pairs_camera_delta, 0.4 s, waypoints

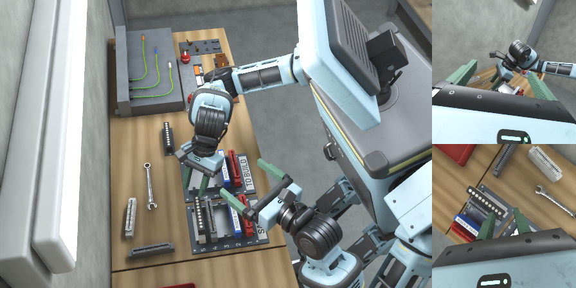R -60 121 1186, -22 85 48, -85 -40 33, 40. L 64 79 971, -69 -52 51, 72 -53 45, 110. Base. Camera 1122, 0 -63 -77

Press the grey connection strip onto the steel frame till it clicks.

R: position x=-49 y=+58 z=-45 rotation rx=+0.0 ry=+16.4 rz=+20.7 | L: position x=+0 y=+0 z=+0 | base forward=+0 left=+0 turn_left=+0.0
